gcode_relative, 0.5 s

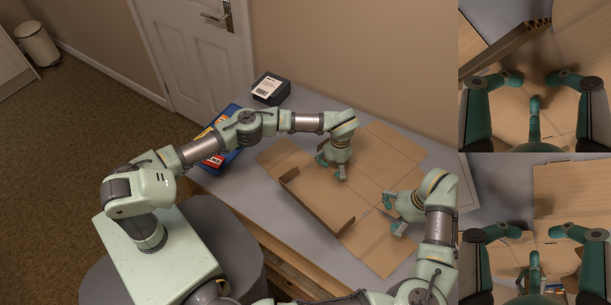R 610 -245 42, 1 22 -98, -82 55 12, 47, tips 0 -31 132, 28 16 133, -28 16 133. L 630 3 2, 1 0 -100, 100 0 1, 40, tips 0 28 132, 24 -14 132, -24 -14 132. Base. Camera 61 -367 978, 27 55 -79, 79 -59 -14

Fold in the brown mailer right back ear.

T1 G91 G1 X7.1 Y32.4 Z-4.7 A0.5 B-3.0 C2.3 S48.3
T2 G91 G1 X0.0 Y0.0 Z0.0 A0.0 B0.0 C0.0 S48.9
T2 M100 (index) 1.2 -0.9 0.5
T2 M100 (middle) -1.2 -1.4 0.5
